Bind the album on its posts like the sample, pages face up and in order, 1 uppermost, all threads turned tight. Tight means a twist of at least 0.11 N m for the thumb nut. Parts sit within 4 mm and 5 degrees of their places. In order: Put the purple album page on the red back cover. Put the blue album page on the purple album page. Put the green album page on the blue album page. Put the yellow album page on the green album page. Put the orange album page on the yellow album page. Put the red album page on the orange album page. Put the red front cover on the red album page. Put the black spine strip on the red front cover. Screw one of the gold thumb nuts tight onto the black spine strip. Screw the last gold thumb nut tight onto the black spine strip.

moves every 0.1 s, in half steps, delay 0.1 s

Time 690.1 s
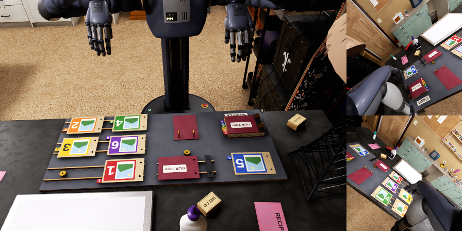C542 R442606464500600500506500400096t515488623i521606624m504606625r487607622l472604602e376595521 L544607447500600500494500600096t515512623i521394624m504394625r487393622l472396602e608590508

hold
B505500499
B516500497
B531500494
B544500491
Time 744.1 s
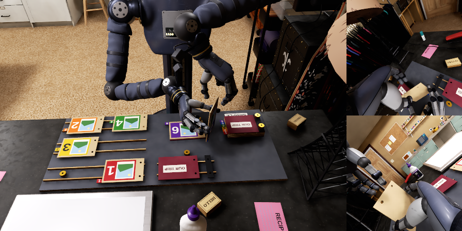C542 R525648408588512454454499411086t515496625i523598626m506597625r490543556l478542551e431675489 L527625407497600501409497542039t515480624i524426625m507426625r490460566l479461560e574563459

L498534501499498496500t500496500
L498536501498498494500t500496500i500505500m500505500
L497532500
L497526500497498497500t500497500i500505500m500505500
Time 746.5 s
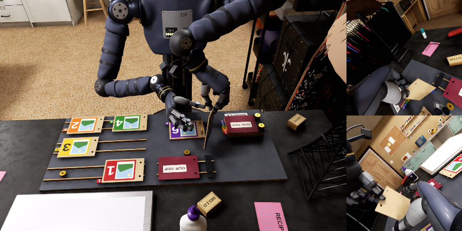C542 R512649415588511454454499411095t515491624i524600626m506603625r490540565l478539558e417674497 L527635407501600500408501540000t515462624i523449626m506449625r491460560l479460554e571567456

R498500501r500500501l500500501
hold
Lr499499499l500499498
R498500501l501500501
hold
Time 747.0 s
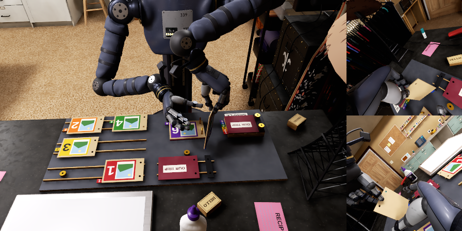C542 R511649415588511454454499411096t515491624i524600626m506603625r490540566l478539559e416674497 L527635407501600500408501540000t515462624i523449626m506449625r490459557l479459552e570567456

Lr500499499
hold
hold
L500500500500506500500r500498499
L502500499500514500500
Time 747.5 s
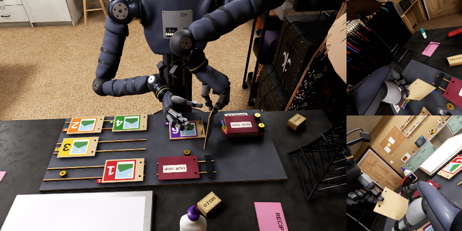C542 R511649415588511454454499411096t515491624i524601626m506603625r490540566l479539560e416674497 L527635407502600500409502541000t515462624i523449626m506449625r490458556l478459551e571567456

L502498499500522497500
L503498497500532497500
L503498497500542497500
L503498497500552497500
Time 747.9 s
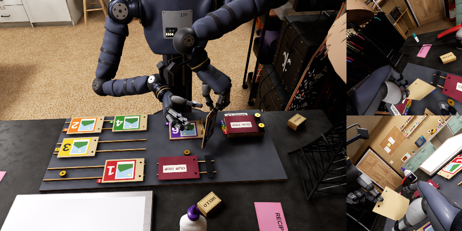C542 R511649415588511454454499411096t515491624i524601626m506603625r490540566l479539560e416674497 L527635407503600500419503558000t515462624i523449626m506449625r490457556l478459551e574567457

L503500497499562496500e548490520
L503500497499566496500
L503498497499568496500
L503498497497568497500
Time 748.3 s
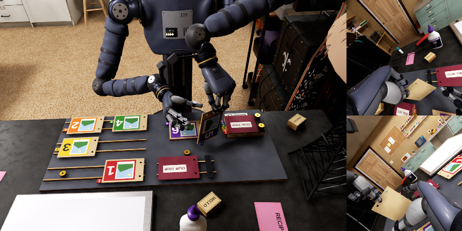C542 R511649415588511454454499411096t515491624i524601626m506603625r490540566l479539560e416674497 L528635406506600497454505589000t515462624i523449626m506449625r490457556l478459551e584565461

L503500497497568497500e563510525
L502500499497570497500
L500500500497570497500
L500500500496568498500e556522526
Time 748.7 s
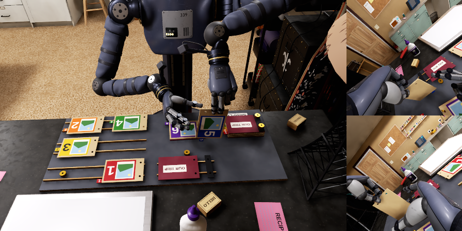C542 R511649415588511454454499411096t515491624i524601626m506603625r490540566l479539560e416674497 L528635405506599492512508599000t515462624i523449626m506449625r490457556l478459551e601570467

L500500500496568498500
L500498500496570498500
L502500499497568500500
L503502500497566500500
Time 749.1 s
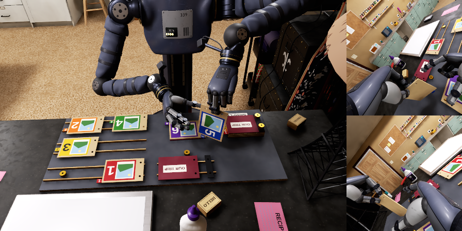C542 R511649415588511454454499411096t515491624i524601626m506603625r490540566l479539560e416674497 L528635405501599487560510579000t515462624i523449626m506449625r490457556l478459551e610575472

L502500499494566500500
L500498500494566502500
L500500500496568501500e515570490
L503502500496570501500
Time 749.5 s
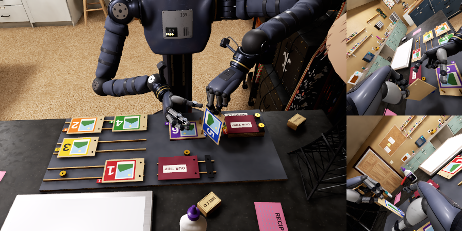C542 R511649415588511454454499411096t515491624i524601626m506603625r490540566l479539560e416674497 L528634405493599485591512541000t515462624i523449626m506449625r490457556l478459551e614587471

L503502500495572504500
L500498503495570504500
R507500496 L500500503495566504500e467528468
R518502490 L500500500497560503500
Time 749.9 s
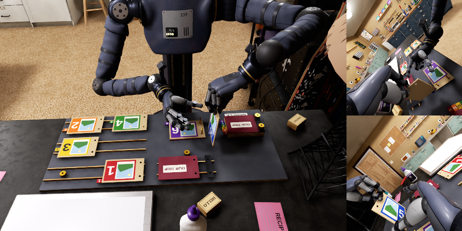C542 R512649415588511454454499411096t515491624i524601626m506603625r490540566l479539560e417674497 L528634405483598488598515490000t515462624i523449626m506449625r490457556l478459551e610597465

R525502486 L500500500497550503500
R528504487 L500502500498542501500
R525502489 L502500499498532501500
R519502489e518506484 L500498500498524501500
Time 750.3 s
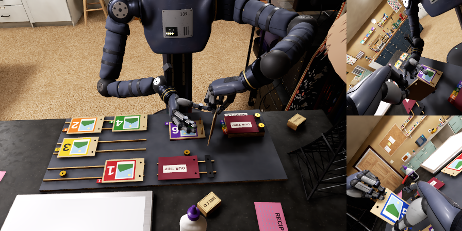C542 R518650412588511454454499411096t515491624i524601626m506603625r490540566l479539560e423675495 L528635405478597493589517458000t515462624i523449626m506449625r490457556l478459551e603600460

R512502492 L500500500500514500500e482498489
L500500500500508500500
Lt500485494m500506497
hold
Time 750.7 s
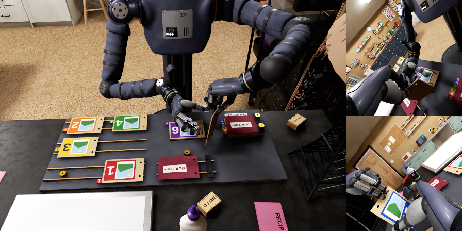C542 R519650411588511454454499411096t515491624i524601626m506603625r490540566l479539560e424675493 L528634406477597494586517451000t514462624i523449626m506449625r490457556l478459551e600600458

hold
hold
hold
R510500499500504497500
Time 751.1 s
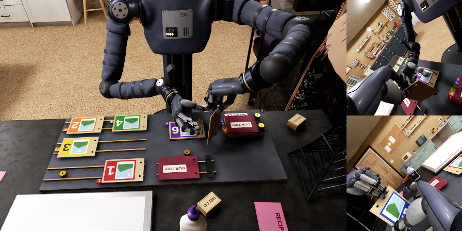C542 R519650411588511454454499411096t515491624i524601626m506603625r490540566l479539560e424675493 L528635406477597494586517452000t514462624i523450625m507448625r490457556l478459551e600600458

R521502497500510494500 Lt502485495m499508496
R526504494500510494500
R526502491499508496500
R525504489500506497500
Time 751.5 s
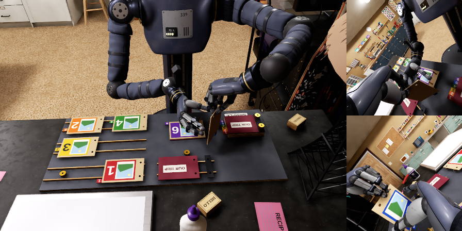C542 R524650410586508449449500414096t515491624i524601626m506603625r490540566l479539560e432678495 L528634406477597494586517452000t514462624i523450625m507448625r490457556l478459551e600600458

R522502489e525500489
R513500491
hold
hold
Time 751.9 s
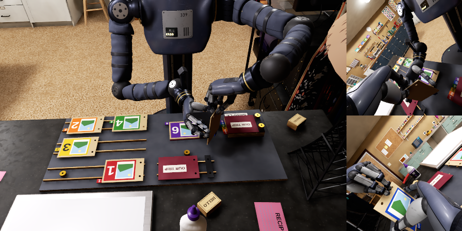C542 R527651408585507448447501415096t515491624i524601626m506603625r490540566l479539560e438678494 L528635405477597494586517452000t514462624i523450625m507448625r490457556l478459551e600600458

hold
hold
R502500499
hold
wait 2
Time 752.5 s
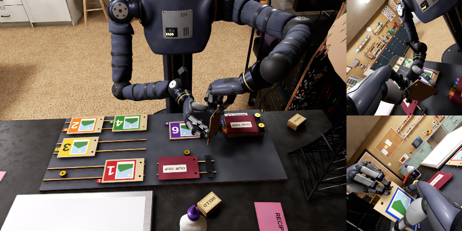C542 R528651408585507448447501415096t515491624i524601626m506603625r490540566l479539560e438678494 L528634406477597494586517452000t514462624i523450625m507448625r490457556l478459551e600600458

R501500502499502498500
R504500502499504496500
R506500500499504496500 Lt503485495
hold
Ri500502499
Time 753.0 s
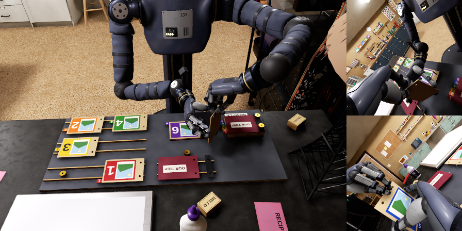C542 R528651408584505446446502416096t515491624i524601626m506603625r490540566l479539560e440679495 L528634406477597494586517452000t514462624i523450625m507449625r490457556l478459551e600600458

hold
Ri500503499
hold
Ri500505498
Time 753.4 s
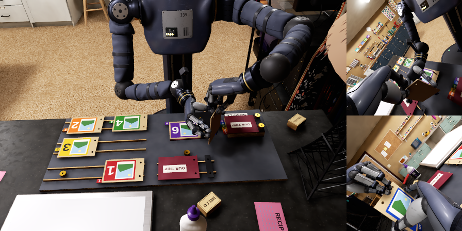C542 R528651408584505446445502416096t515491624i524600626m506603625r490540566l479539560e440679495 L528634406477597494586517452000t514462624i523450625m507449625r490457556l478459551e600600458

Ri500503499
Rt500506500i500499499m500496500
R500500500503498497500i500498500m500495500
R503500500505496496500t500506500m500495500
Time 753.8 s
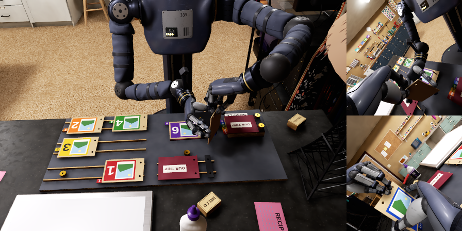C542 R528651408584505446446502416091t515494624i523600626m506601625r490540566l479539560e440679495 L528634406477597494586517452000t514462624i523450625m507449625r490457556l478459551e600600458

Rt500499500i500505499m500495500
R500500500t500500501m500495500
Rt500504501m499500500
Rt500511501i500501500m500499500r500500499l500500499
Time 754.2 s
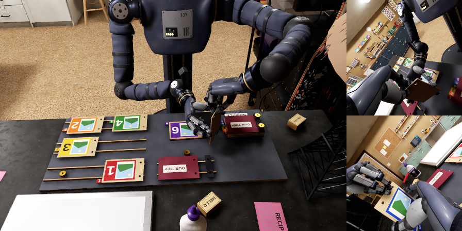C542 R529651408585505447447504415091t515493624i523601626m506596625r490540566l479539560e440679495 L528635406477597494586517452000t515462624i523449626m507449625r490457556l478459551e600600458

Rt500515501i500498500m500497500r500500497l500500497 Li498508497m499508495
Rt501514501i500496501m500493500
Rm500490500r500500497
Ri500496501r500500497l501500498
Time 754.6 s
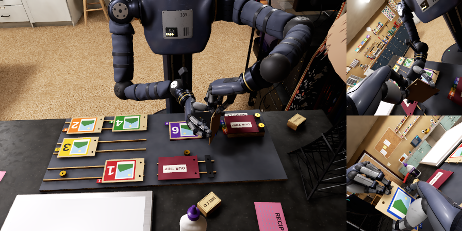C542 R529651408585504447447504415086t514499624i523600626m506599625r490540564l479540557e440679495 L528634405477597494586517452000t515462624i523449626m507449625r490457556l478459551e600600458

Rr500500497l501501498 Lt502488496i499507498m499506497
Ri500497501r500500497l501501498 Lt501496499i500502499m500502499
Rr500500497l500500498 Lt500501500i500499500m500499500
Lt500502500i500498500m500498500
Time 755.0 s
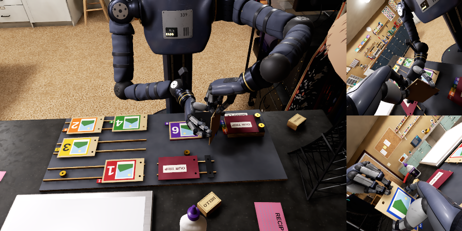C542 R529651408585505447447504415086t514498624i523600626m507598625r491540560l479540555e440679495 L528634405477597494586517452000t515463624i524449626m507448625r490457556l478459551e600600458

Rr500501497l500500498 Lt500503500i500497500m500497500
Lt500504500i500496500m500496500
Lt500512500i500483501m500487500r500502504l500500503
Rr499501499l500501499 Lt501511500i500486500m500488500r500501503l500501503
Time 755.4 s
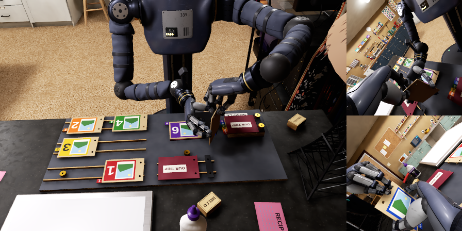C542 R529651408585505447447504415086t515498624i523600626m507598625r491541557l479540552e440679495 L528634406477597494586517452007t514467624i524445626m507444625r490457556l478459551e600600458

Lt501507500i500491499r500502507l501502506
Lt501500500i500498499r500500504l500501504
Rr500502499l500501499 Lt500498500r500500504l500500503
Lr500500502l500500502
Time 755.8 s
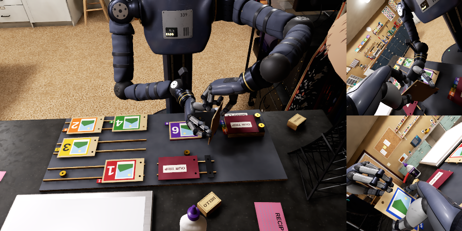C542 R529651408585505447447504415086t515498624i523600626m507598625r490541557l478541552e440679495 L528634406477597494586517452026t515475624i524433625m507433625r490459562l478460557e600600458

Lr500500502
hold
L500498500r500501501l500500501
L503482500r500501501
L508466504500498500500
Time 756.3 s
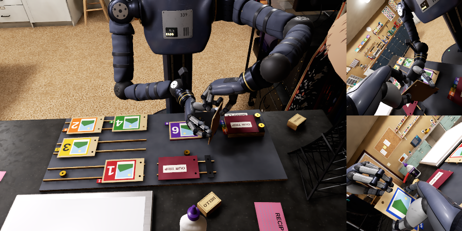C542 R529651408585505447447504415086t515498624i523600626m507598625r490543556l478542551e440679495 L528634406477597494586517452025t515474624i524433625m507433625r490459565l478460559e600600458

L515462505502486499500r500500501
L522466507505472496500e536476527
R498496501501498504500 L525472508506460498500l501501501e547474536
R497490503503496510500 L523478509506454498500
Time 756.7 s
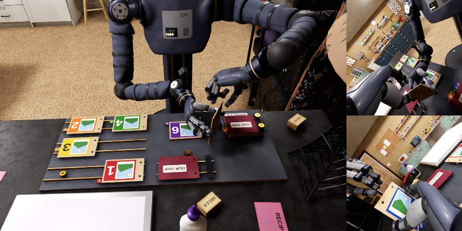C542 R529651408585506448447504415086t515498624i523600626m507598625r490543556l478542551e439679494 L533626407480598492594517470025t515474624i524433625m507433625r490459566l478461559e607594463

R493484504504494517500 L525482511506452498500
R491480505505494525500 L526484509506452498500
R491476505506492529500e469462451 L525484508506452498500
R491474505506490532500e469454445 L523482509507452496500
